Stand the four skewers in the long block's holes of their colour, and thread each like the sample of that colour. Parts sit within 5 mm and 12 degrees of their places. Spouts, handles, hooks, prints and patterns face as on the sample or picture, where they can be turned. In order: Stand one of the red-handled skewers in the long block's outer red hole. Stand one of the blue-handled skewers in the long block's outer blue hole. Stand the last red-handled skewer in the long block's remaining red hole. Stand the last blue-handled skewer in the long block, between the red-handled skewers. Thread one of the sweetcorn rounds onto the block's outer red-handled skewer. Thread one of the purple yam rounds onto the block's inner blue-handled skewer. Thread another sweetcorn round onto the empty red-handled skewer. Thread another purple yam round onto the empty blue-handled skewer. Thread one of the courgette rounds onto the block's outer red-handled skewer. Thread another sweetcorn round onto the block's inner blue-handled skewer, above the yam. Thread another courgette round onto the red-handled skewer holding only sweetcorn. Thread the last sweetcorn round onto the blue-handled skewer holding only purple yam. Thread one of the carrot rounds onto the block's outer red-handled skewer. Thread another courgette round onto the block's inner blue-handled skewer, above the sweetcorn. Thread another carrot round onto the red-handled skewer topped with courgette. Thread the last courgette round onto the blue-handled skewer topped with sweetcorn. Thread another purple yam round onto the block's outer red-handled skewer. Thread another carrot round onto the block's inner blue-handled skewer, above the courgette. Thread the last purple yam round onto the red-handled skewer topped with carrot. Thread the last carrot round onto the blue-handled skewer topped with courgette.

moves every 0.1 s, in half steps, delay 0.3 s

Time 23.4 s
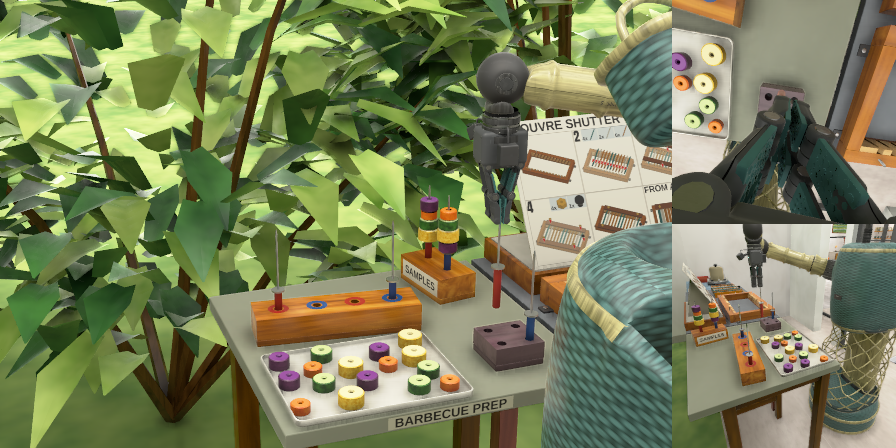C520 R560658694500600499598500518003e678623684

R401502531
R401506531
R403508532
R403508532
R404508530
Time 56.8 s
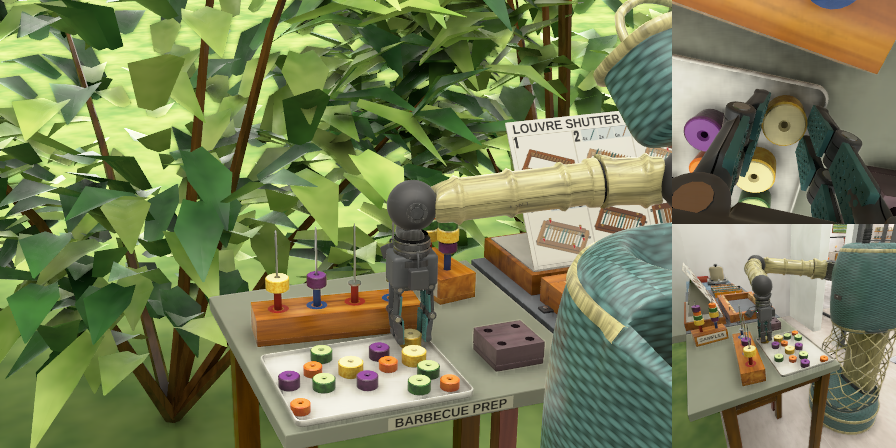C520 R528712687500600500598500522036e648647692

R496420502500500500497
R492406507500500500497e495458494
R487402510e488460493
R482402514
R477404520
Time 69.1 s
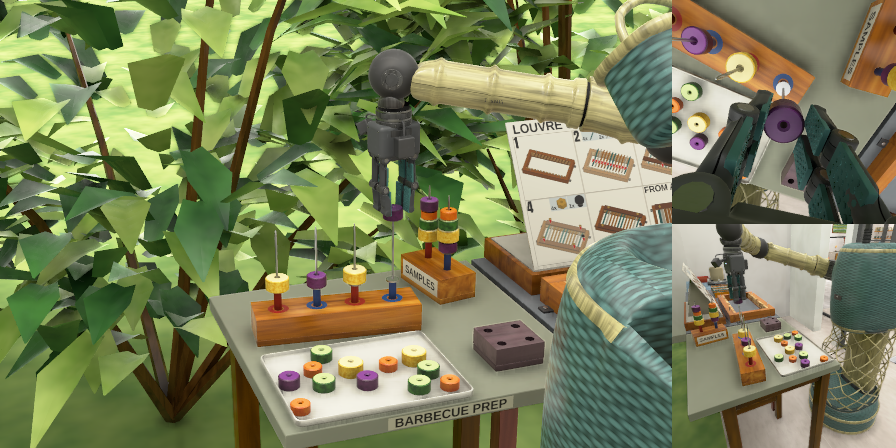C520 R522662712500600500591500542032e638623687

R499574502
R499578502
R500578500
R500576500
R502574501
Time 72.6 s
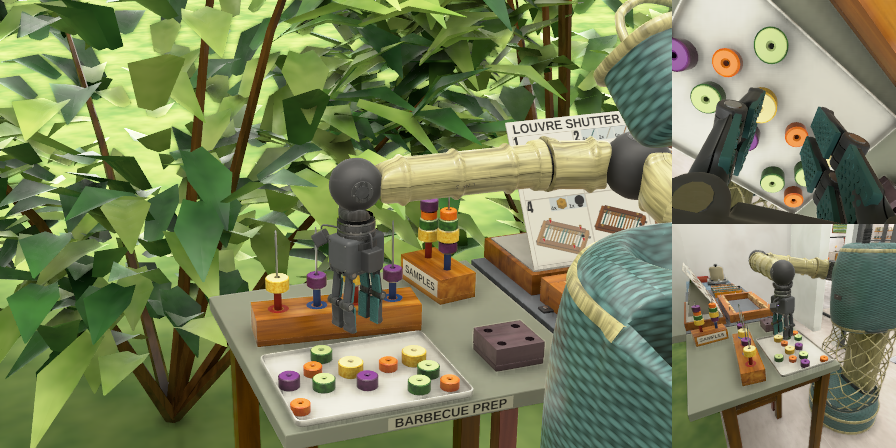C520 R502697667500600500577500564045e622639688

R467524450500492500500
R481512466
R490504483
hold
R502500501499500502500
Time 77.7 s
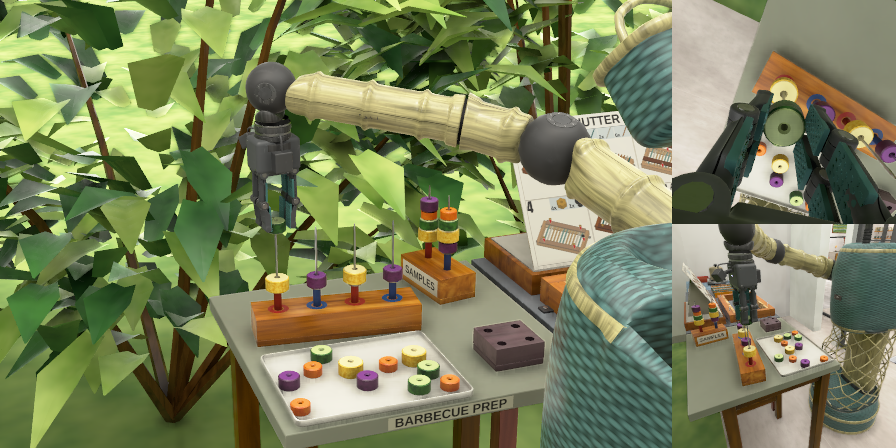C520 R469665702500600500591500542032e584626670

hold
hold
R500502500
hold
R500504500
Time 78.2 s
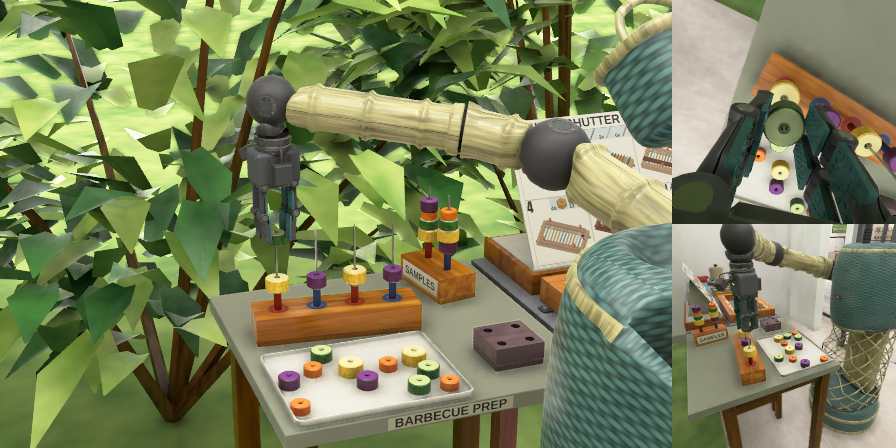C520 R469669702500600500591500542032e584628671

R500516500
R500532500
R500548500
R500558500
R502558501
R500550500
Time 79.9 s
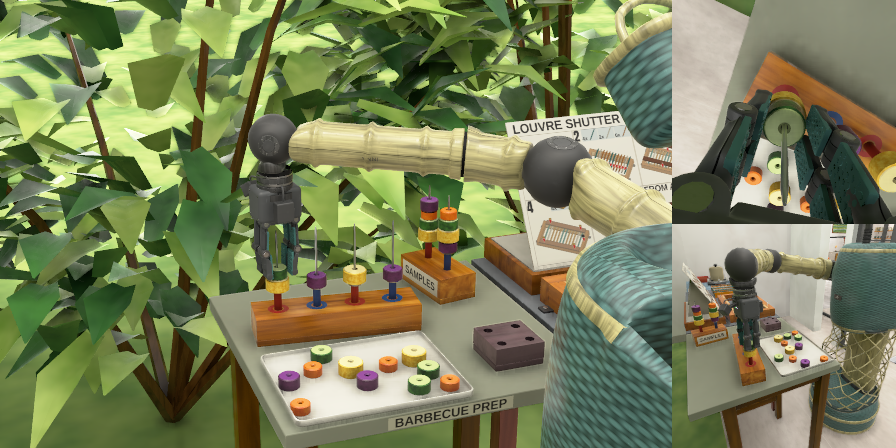C520 R469686702500600500591500542049e586637674

hold
hold
hold
R503484492
R509470482
R523458463500502500500
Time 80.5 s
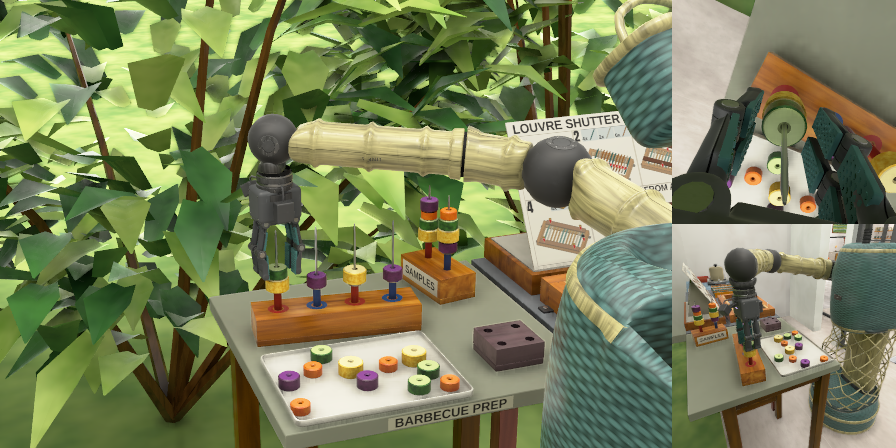C520 R469686702500600500591500542048e586637674

R538460443498504499500
R552484431498506499500
R561518426500510500500e570504533
R564548425498512499500
R560564430497514500500
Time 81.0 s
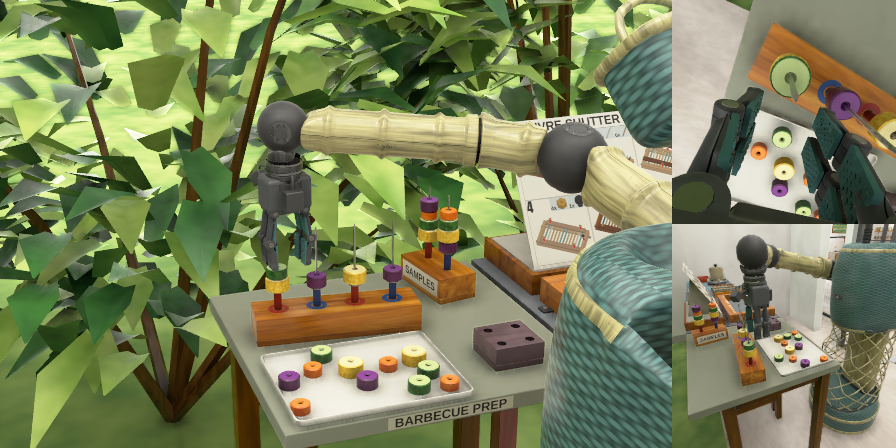C520 R475678692500600501592500540048e593631676

R557572435497514500500
R554576438497514498500
R552578441497512498500
R545574447498510499500
R536554459498508499500
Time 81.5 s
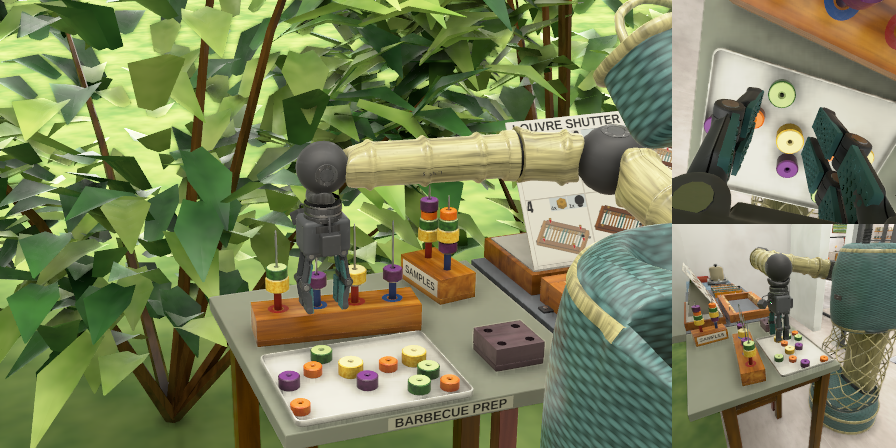C520 R493695671499600501596500527048e612636685

R523536473
R510516487
R502506497
hold
hold
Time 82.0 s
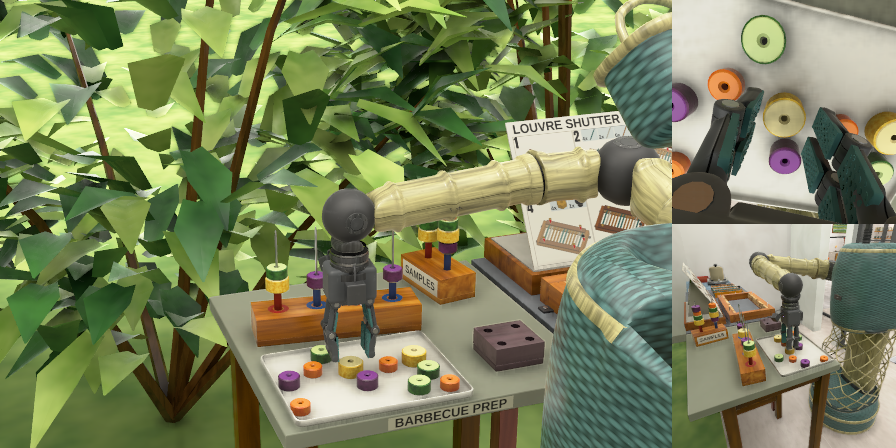C520 R501707662500600500598500522048e618641687

R500504500e499512502
R500512500
R500524500
R501530498
R500520497
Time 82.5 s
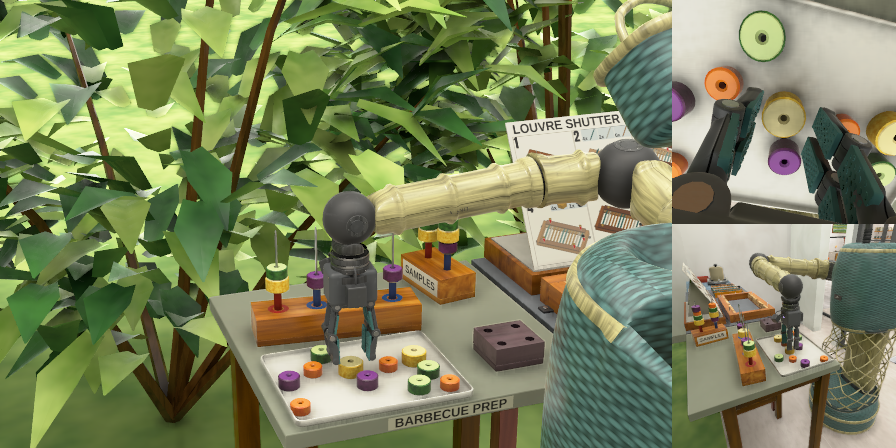C520 R501709662500600500598500522048e618643687

R500506500
hold
R500498500500500500486
hold
hold
hold
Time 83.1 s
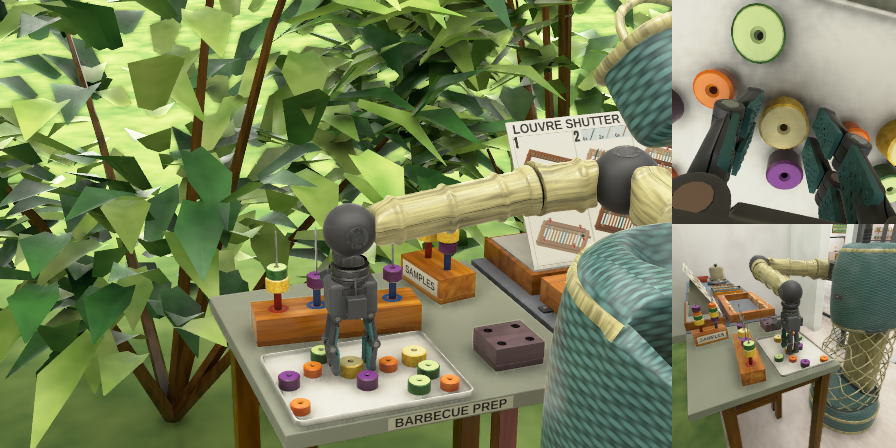C520 R501713662500600500598500522048e618645688

hold
hold
R500484500500500500496
R500464500
R498434506
R495414514
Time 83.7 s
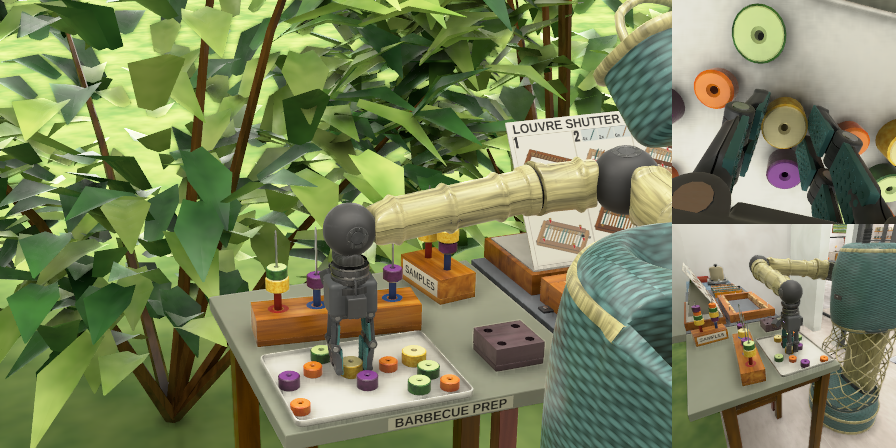C520 R501713662500600500598500522037e618645688

R491400526
R488398536
R483400545e491458488
R480408553e487464488
R479414562e482466487
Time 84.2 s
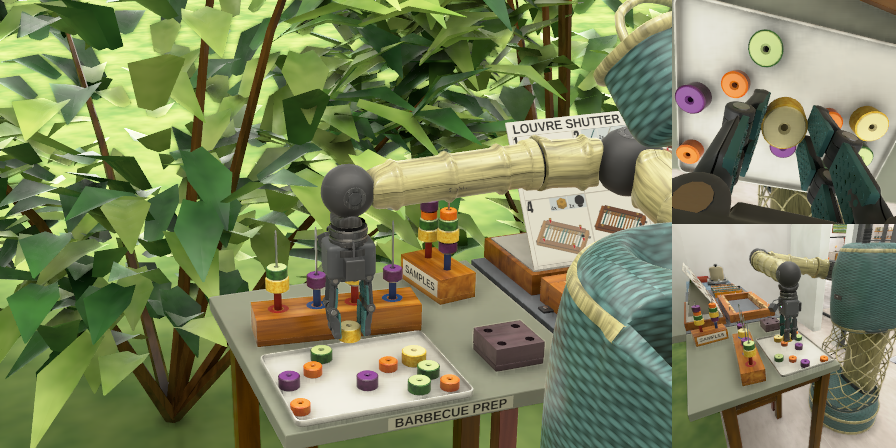C520 R499691666500600500598500522037e618632686

R476418567
R475428576
R472442584
R470460590
R471476588
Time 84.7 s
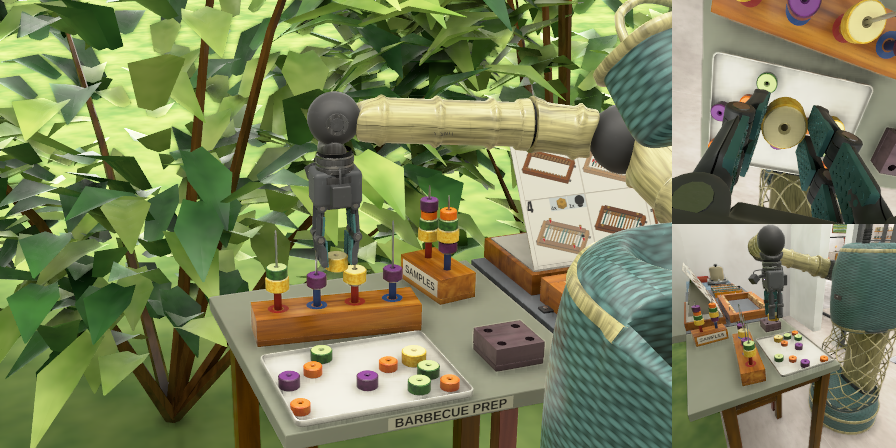C520 R494667683500600499598500522037e612623682

R476492567
R485504544
R493506522
R498504506
hold
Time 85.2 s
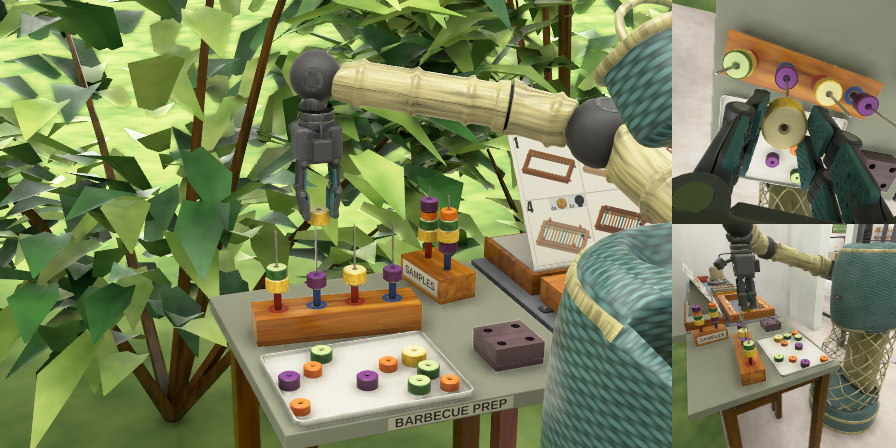C520 R487659704500600499598500522037e602622678

hold
R500508497
R500514497
R500518500
R500520500
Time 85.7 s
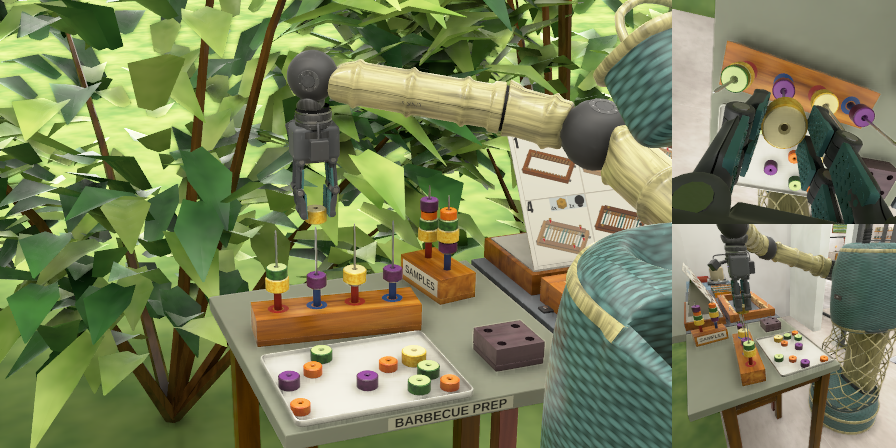C520 R487660706500600500598500522037e602622678

R500526500
R500532500
R500536500
R499536502500500500500
hold
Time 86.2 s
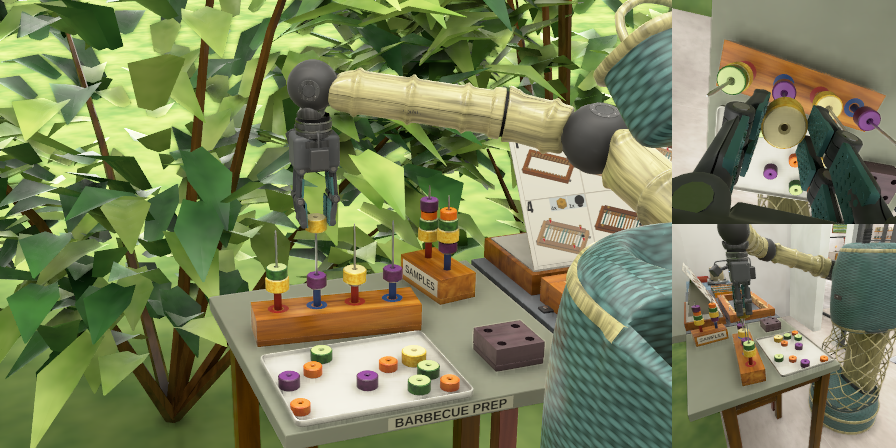C520 R487664705500600500598500522037e603625679

hold
hold
R499526502
R499538502
R500550503
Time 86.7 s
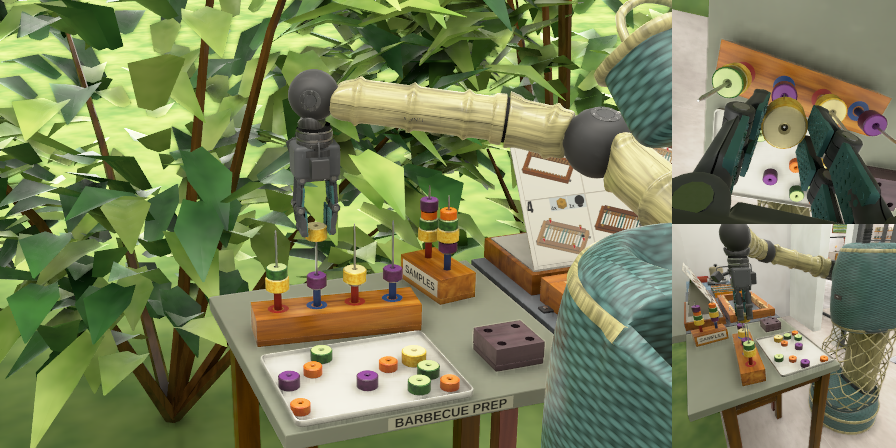C520 R487668705499600500598500522037e603626679

R500556503
R500562500
R500564500
R499560502
R500552503
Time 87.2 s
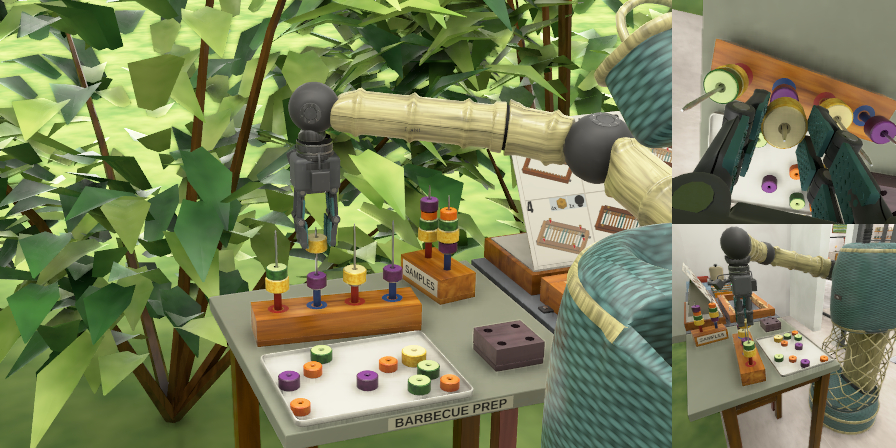C520 R487675705499600500598500522037e604631681

R500540500
R500532500
hold
R499520502
hold
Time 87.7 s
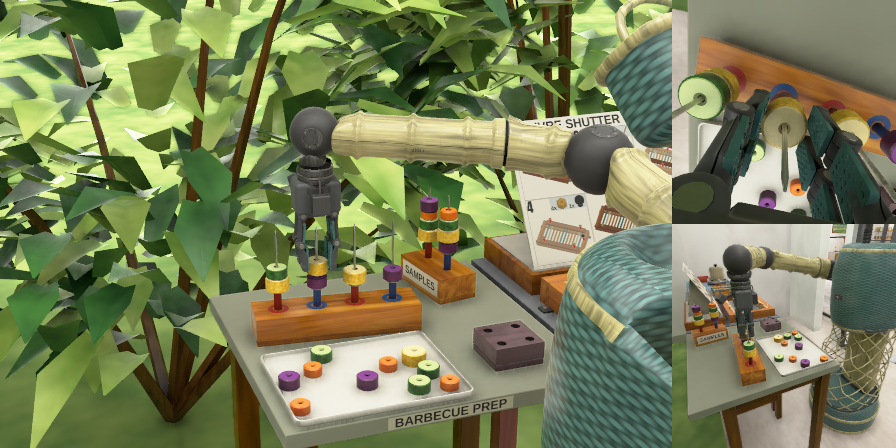C520 R487685705499600500598500522037e605634682

hold
R500510500
R500502500500500500515
hold
hold
hold
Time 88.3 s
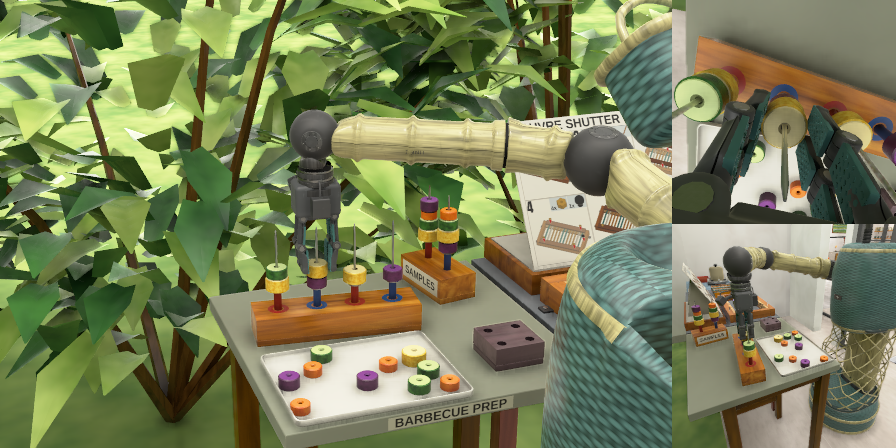C520 R487685705499600500598501522039e605635682

R498498499
hold
hold
hold
R502488494
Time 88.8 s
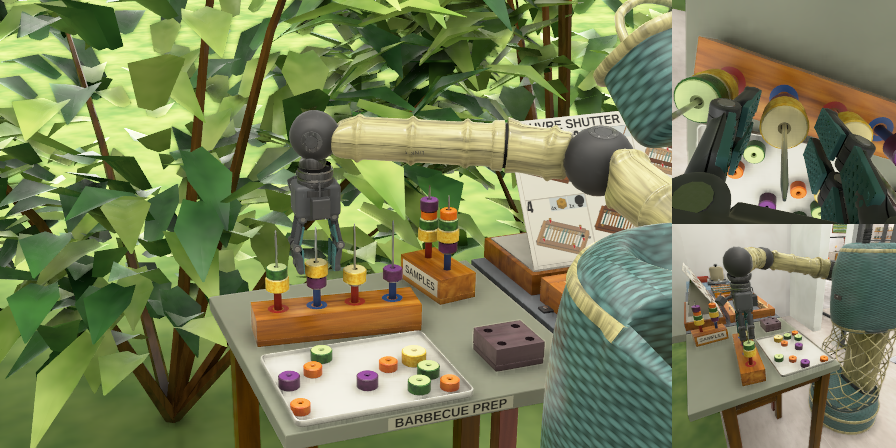C520 R486686705499600500598500522052e605635682

R506472485
R514456468
R524450455500502500491e529478505
R541468443
R555494437498504499500
R563522437498506499500
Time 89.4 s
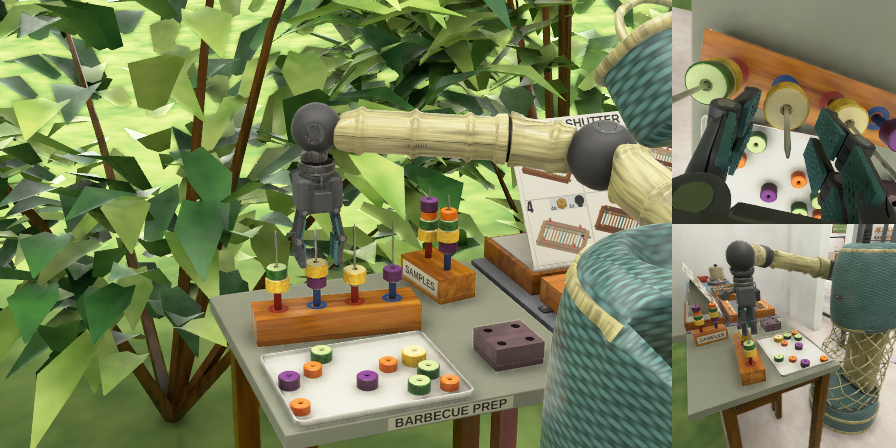C520 R489679700499600501598501522052e609630682

R566542439498506499500
R565556444498506499500
R563562447498508499500
R563564447498508499500
R563564450498508499500e555532514
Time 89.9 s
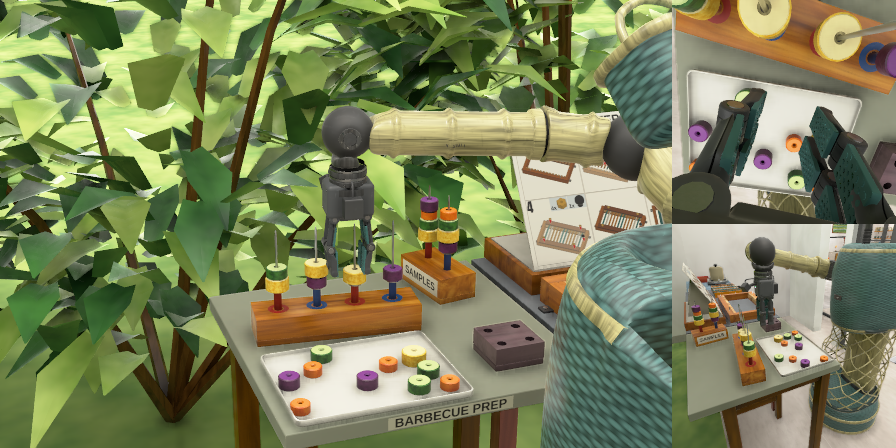C520 R504682684499600501598501517043e626631687

R564562448498506499500e553534513
R564560448498506499500
R561552449498506499500
R556544449
R543528460498502499500
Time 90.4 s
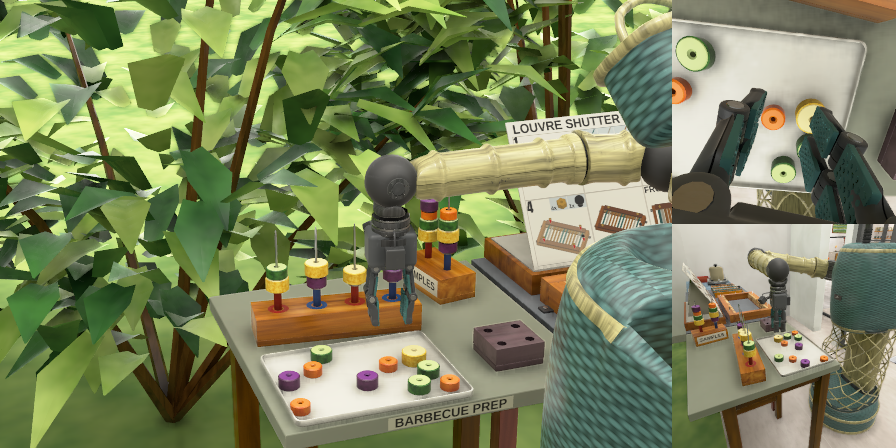C520 R521699670499600501599500511043e641638690

R528514473
R512506487
hold
hold
hold
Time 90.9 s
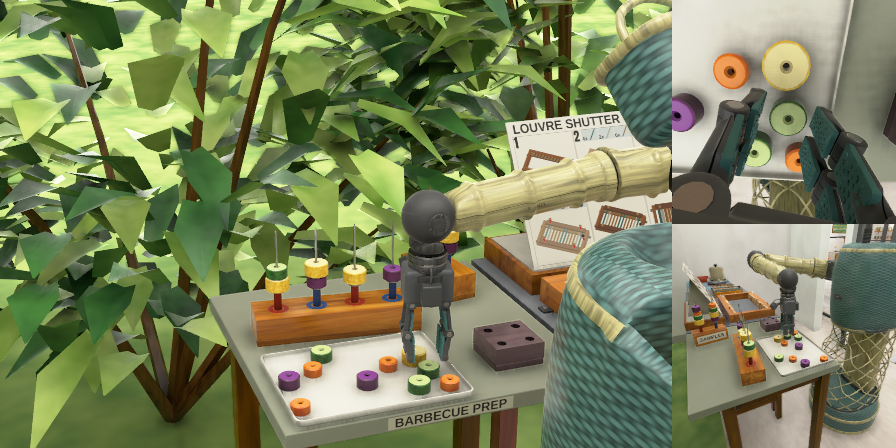C520 R533707659500600501600500508043e649640691

R500510503
R502522504497500500500
R503526502
R502524501500500500500e499518502
R498514499e499514502
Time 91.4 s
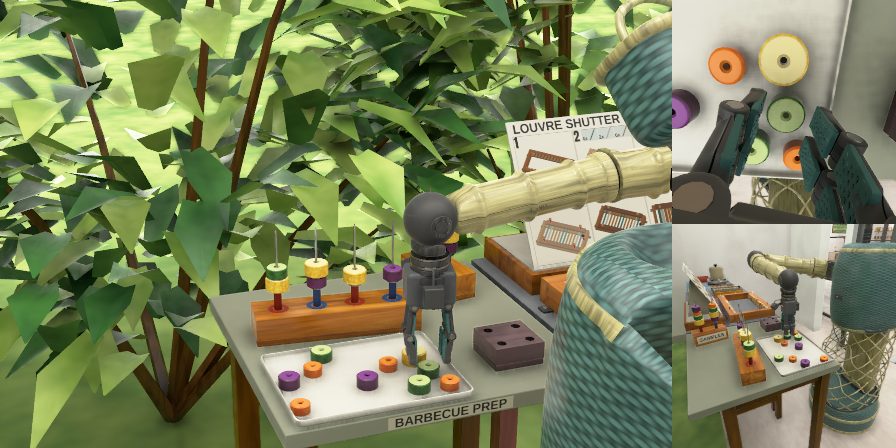C520 R533708659500600501600500508043e649641691

R498506499
hold
R501500498500500500487
hold
hold
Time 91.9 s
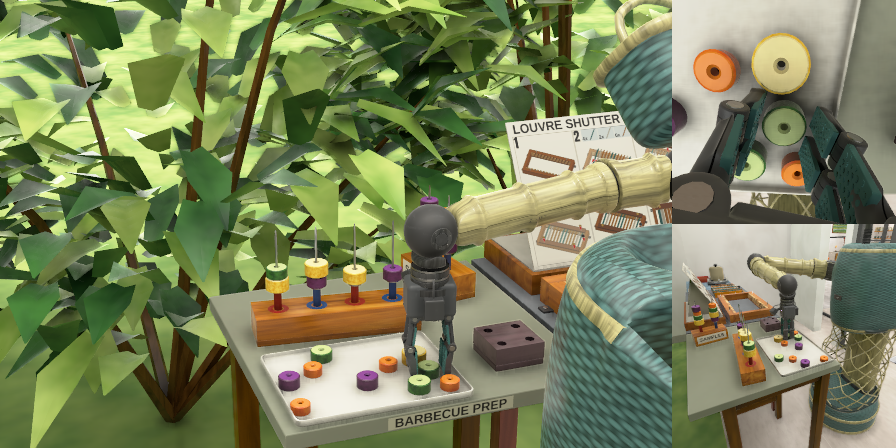C520 R533713660500600500600500508043e649644691

hold
hold
R498498499500500500497
hold
R500500500
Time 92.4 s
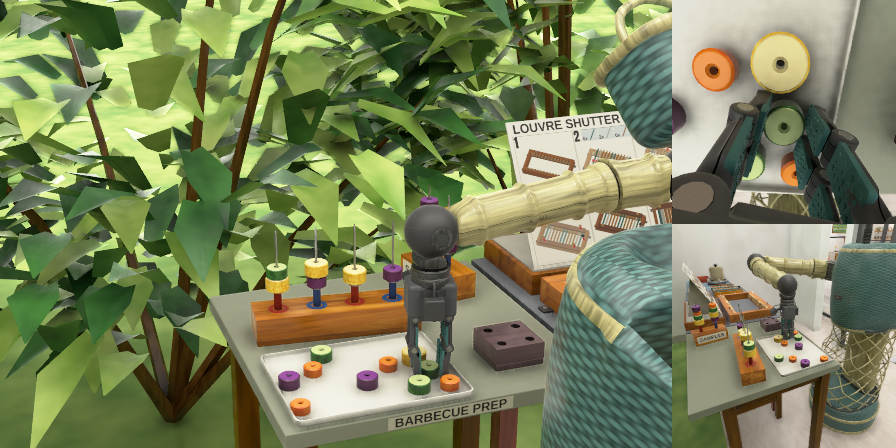C520 R533713660500600500600500508032e649645691

hold
R500498500
R498484499
R497466500
R496440505
R493416512
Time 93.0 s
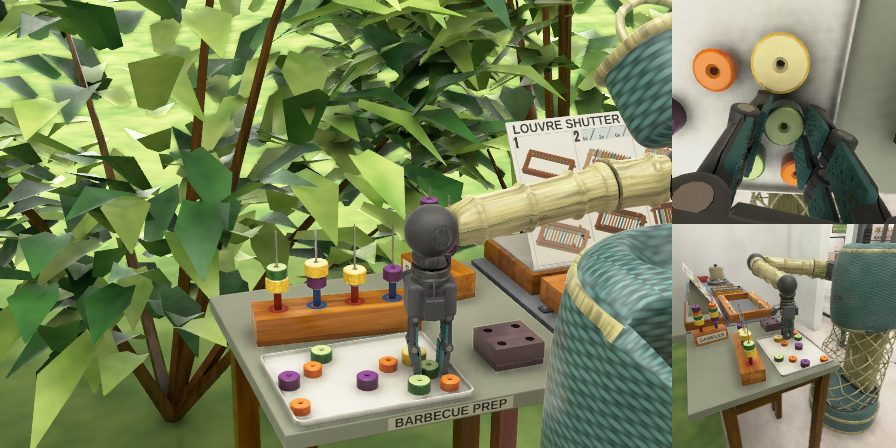C520 R533713660500600500600500508032e649644691

R484404521e493454492
R477404530e488462493
R469408544
R465416553
R460422560
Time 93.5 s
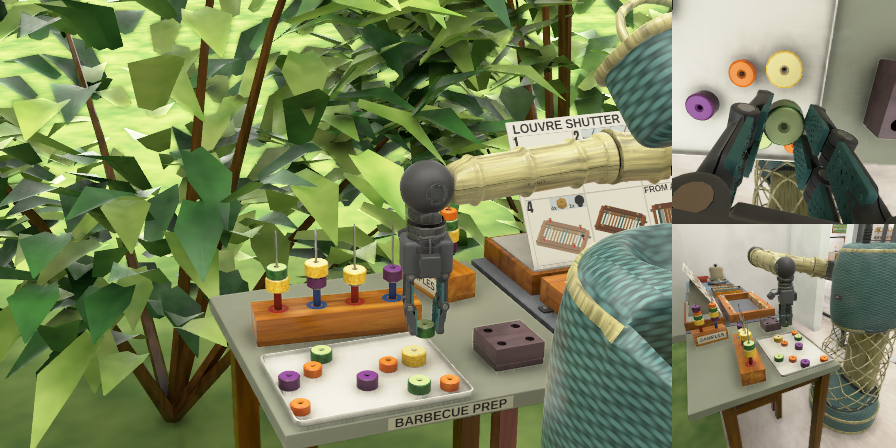C520 R530690664500600500600500508032e648633689

R456428565
R454438571
R453444575
R451452581
R449460584e443492489
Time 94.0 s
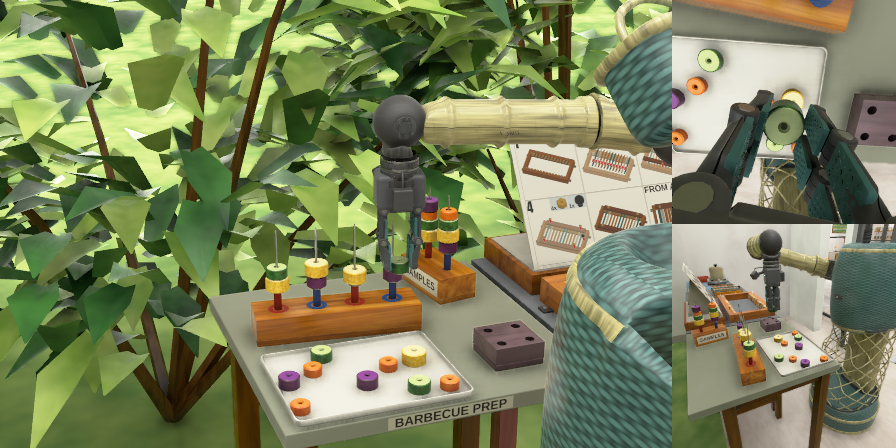C520 R521671679500600499600500508032e641625687

R450474585e440498490
R457486580e444502491
R470496560e460504493
R480504540e474506495
R490506520
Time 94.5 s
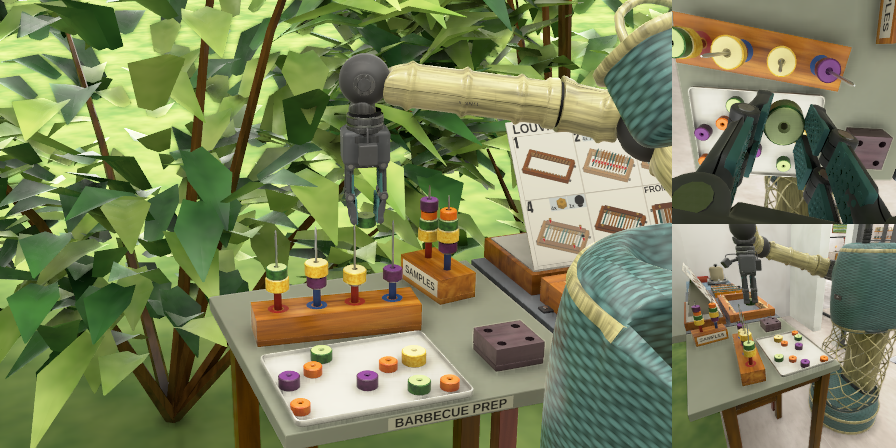C520 R508660701500600498600500508032e626621684

R498502506
hold
hold
R501508498502500501500
R501514498
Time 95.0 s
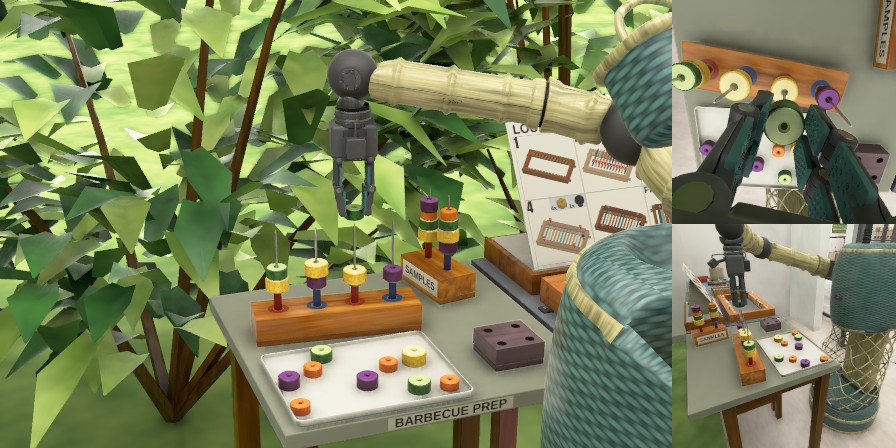C520 R504660709500600499600500508032e620622683

R501516498
R500518497
R498528499
R500536500
R500548500
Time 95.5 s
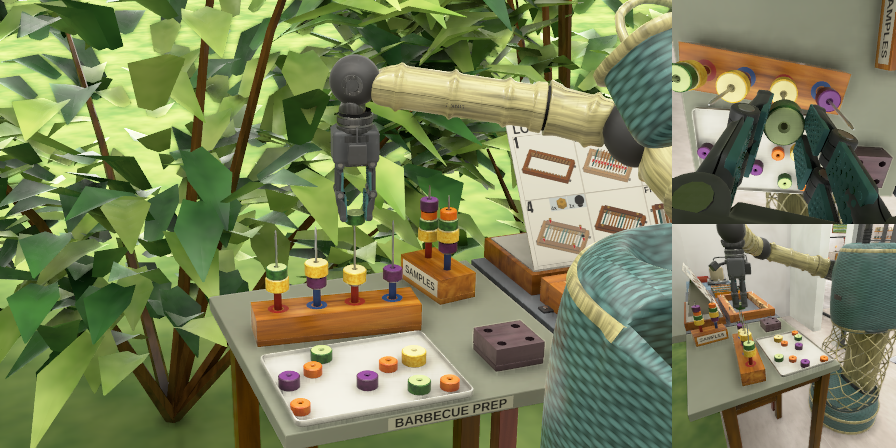C520 R504664709499600500600501508032e621624684

R500558500
R500562500
R500560500
R500550500
R500542500
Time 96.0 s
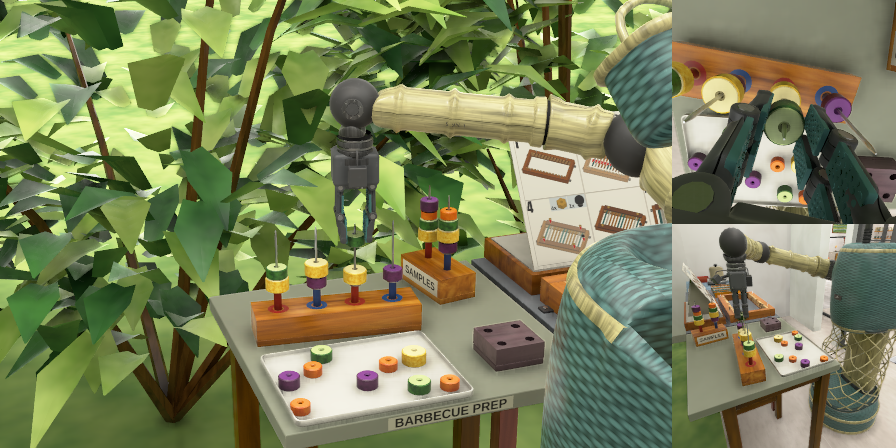C520 R504676709499600500600500508032e622630686

R500532500
R500522500
R500512500
hold
hold
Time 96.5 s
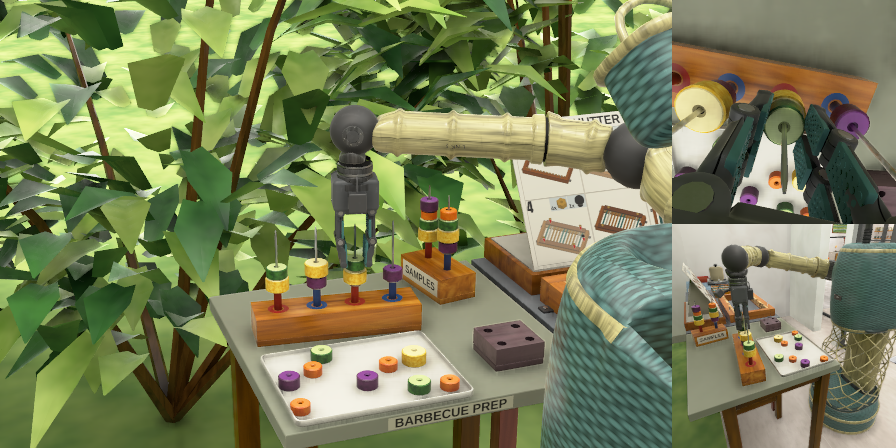C520 R504685709499600500600501508032e623634687

R500506500
R500502500498500499516
hold
hold
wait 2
R500498500
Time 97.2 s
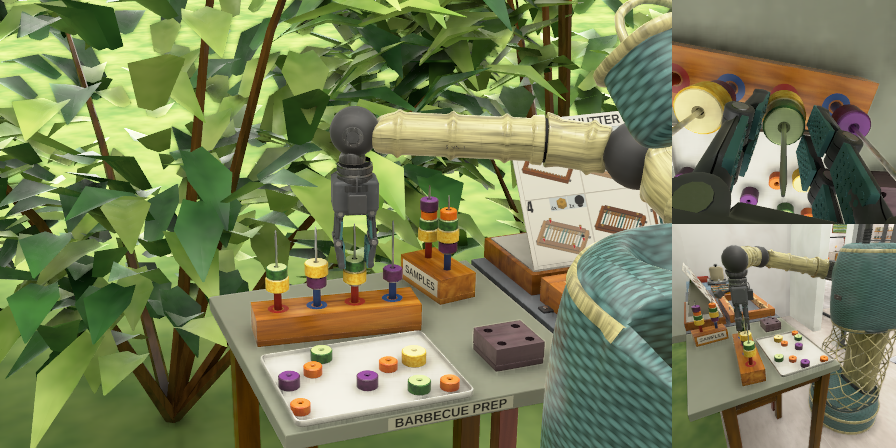C520 R504685709499600500600501508048e622634687

hold
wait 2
R502490487
R506478472501502498500
R515472446503508500500
R524476428500514500503e535486504
